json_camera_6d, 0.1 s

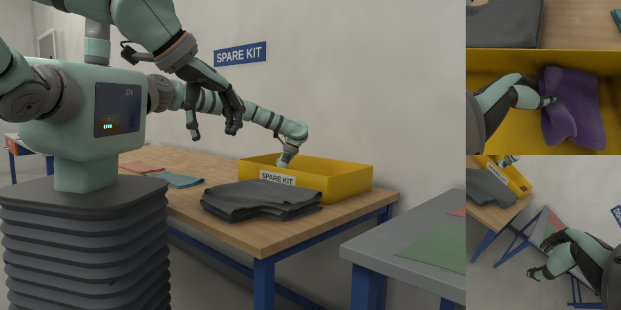R -30 -38 531, 8 98 20, 85 -17 49, 47, tips 13 10 105, 18 69 105, 4 69 105. L 171 85 1394, -28 67 68, 27 -63 73, 0, tips 27 -38 104, 17 -54 104, 3 -39 106. Base. Camera 349, 0 -99 -16
{"right": {"position": [-0.030, -0.038, 0.531], "rotation": [-0.517, -0.133, 0.846, 0.852, -0.173, 0.494], "gripper": 0.047, "thumb": [0.013, 0.010, 0.105], "index": [0.018, 0.069, 0.105], "middle": [0.004, 0.069, 0.105]}, "left": {"position": [0.171, 0.085, 1.394], "rotation": [-0.921, -0.390, 0.002, 0.269, -0.629, 0.729], "gripper": 0.000, "thumb": [0.027, -0.038, 0.104], "index": [0.017, -0.054, 0.104], "middle": [0.003, -0.039, 0.106]}, "base": [0.000, 0.000, 0.000]}

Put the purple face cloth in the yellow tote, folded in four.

{"right": {"position": [-0.030, -0.038, 0.532], "rotation": [-0.517, -0.134, 0.845, 0.852, -0.173, 0.494], "gripper": 0.047, "thumb": [0.013, 0.009, 0.105], "index": [0.018, 0.069, 0.105], "middle": [0.004, 0.069, 0.105]}, "left": {"position": [0.181, 0.091, 1.384], "rotation": [-0.921, -0.390, 0.002, 0.269, -0.632, 0.727], "gripper": 0.000, "thumb": [0.017, -0.069, 0.085], "index": [0.017, -0.038, 0.098], "middle": [0.005, -0.026, 0.097]}, "base": [0.000, 0.000, 0.000]}
